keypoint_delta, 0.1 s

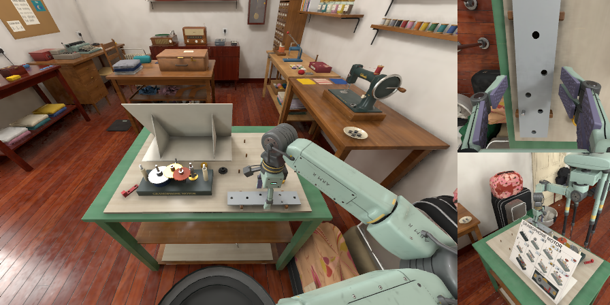R 129 504 335, 0 100 -1, -2 1 100, 74. Camera 1316, 0 67 74, 100 0 0

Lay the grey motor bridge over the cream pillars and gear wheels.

R499504501500500500500500500
